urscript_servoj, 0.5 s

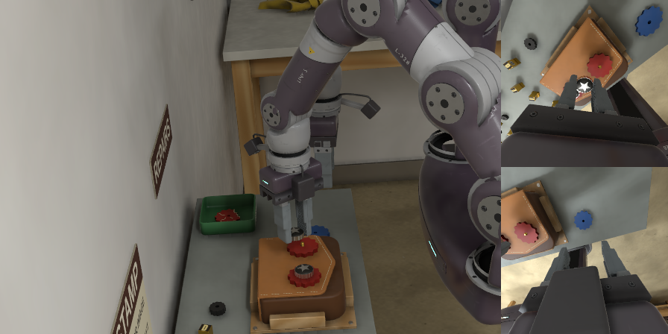R joints 12 -4 30 128 1 26 -7, 298 -237 139, 1 1 -100, -11 -99 -1, 62. L joints -41 32 6 107 -1 36 165, 360 -68 121, 1 1 -100, -84 -54 -1, 29. Torso joints 719. Base. Camera 333 1141 857, 7 -89 -45, -100 -3 -9
servoj([0.2054, -0.0774, 0.5163, 2.2346, 0.0245, 0.4565, -0.1205]) # right
rq_move(86) # right
servoj([-0.7159, 0.5499, 0.0974, 1.8637, -0.0241, 0.6323, 2.8784]) # left
rq_move(176) # left
set_torso([0.719])
set_base([0.000, 0.000, 0.0000])

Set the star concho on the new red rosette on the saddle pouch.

servoj([0.5550, -0.0779, 0.5177, 2.2377, -0.0028, 0.4555, -0.0920]) # right
servoj([-0.7995, 0.6246, 0.1014, 1.7892, -0.0115, 0.6201, 2.8694]) # left
rq_move(202) # left
